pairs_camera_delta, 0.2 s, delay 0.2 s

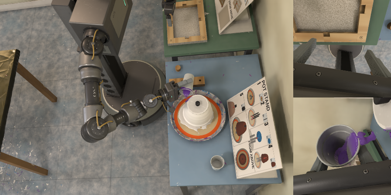R 209 -64 1422, 92 -38 7, 14 48 86, 54. L 142 -459 1657, 16 40 90, -21 91 -36, 110. Camera 1549, -16 -40 -90

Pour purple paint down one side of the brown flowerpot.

R: position x=-3 y=+14 z=-6 rotation rx=+2.2 ry=+0.1 rz=-0.5 grip=-5 | L: position x=+0 y=+0 z=+0
